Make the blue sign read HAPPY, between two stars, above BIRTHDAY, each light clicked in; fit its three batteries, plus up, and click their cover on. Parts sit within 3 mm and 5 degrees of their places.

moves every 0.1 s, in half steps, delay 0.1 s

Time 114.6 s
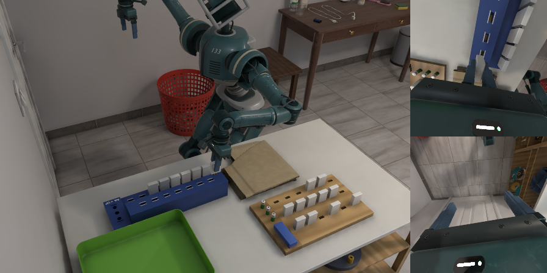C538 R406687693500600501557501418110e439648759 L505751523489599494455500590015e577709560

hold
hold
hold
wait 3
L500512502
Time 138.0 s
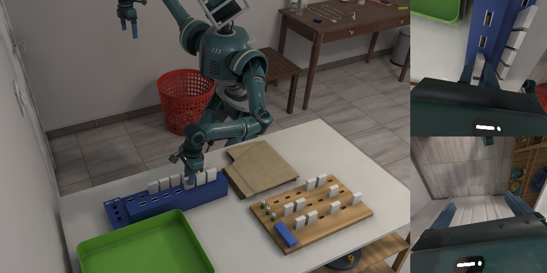C538 R406687693500600501557501418110e439648759 L482756513490599495455500589025e549717556

L540416500
L568436498499500496516
L590466496
L601490499501500496500
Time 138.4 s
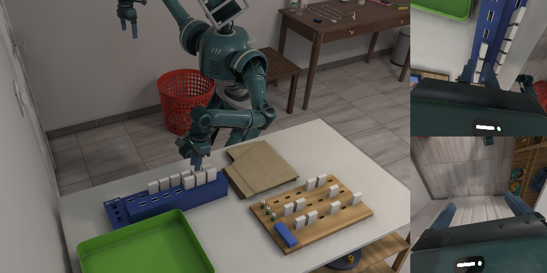C538 R406687693500600501557501418110e439648759 L488740513490599494455501589025e553710555

L609502497501500494500
L607504496499500494500
L605504496499500494500
L609504497501500494500
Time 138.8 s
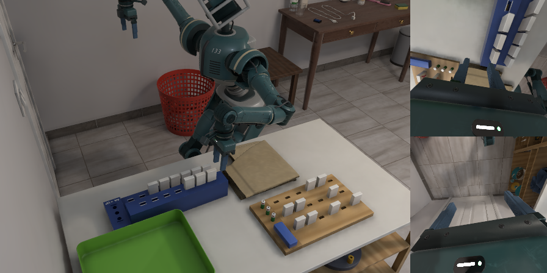C538 R406687693500600501557501418110e439648759 L513737513494600494455503589041e572707558

L607504498501500494500
L605504498501500494500
L607504498
L607504496499500496500
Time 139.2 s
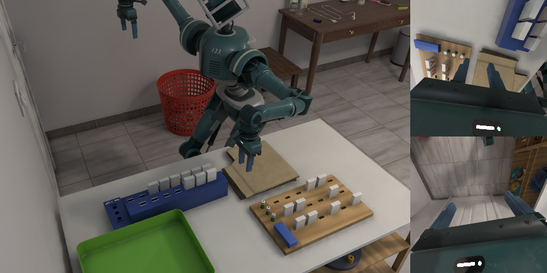C538 R406687693500600501557501418110e439648759 L536738512499600494455505589041e589700566

L607502496499498494500
L607504498501498494500e543472542
L607504498501500494500e539480541
L607502496499500494500
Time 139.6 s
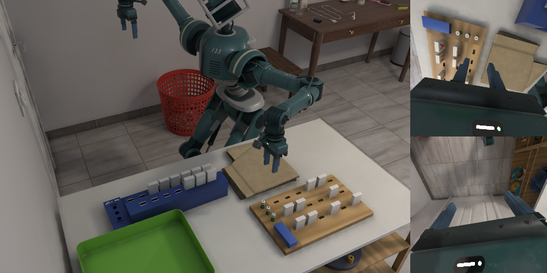C538 R406687693500600501557501417110e439648759 L560739512502600494455506589041e601692576

L605502496499500494500
L607504498501500494500
L609504497501500494500
L607504498499500494500
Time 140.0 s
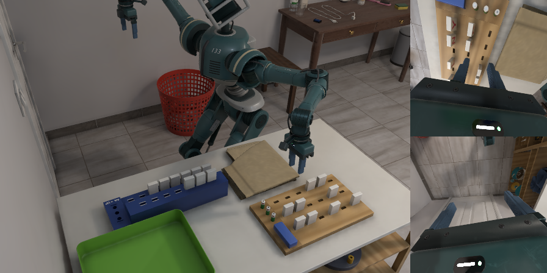C538 R406687693500600501557501418110e439648759 L583739511506600495455508589041e607688584

L605504498499500494500
L607504496499500494500e510504513
L609504495501500494500
L607504498501500494500
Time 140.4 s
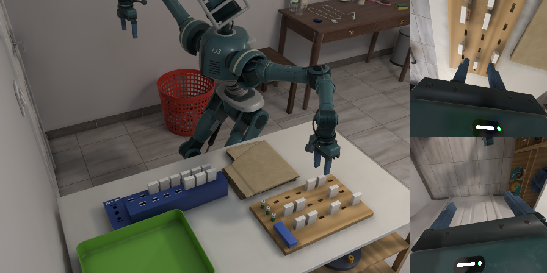C538 R406687693500600501557501418110e439648759 L604740511510599494456509589041e610687588

L605504498499500494500
L603508496499500494500
L597528497499500494500
L581552498
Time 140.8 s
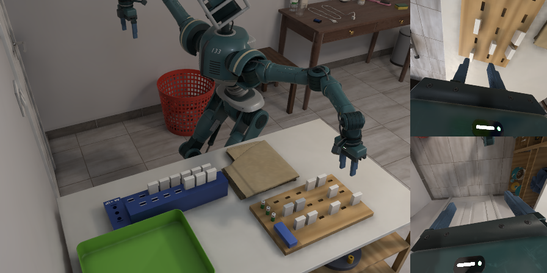C538 R406687693500600501557501418110e439648759 L630741510514599495456511589041e610688587

L552578496499500496500
L524592496
L506582499
L500560500
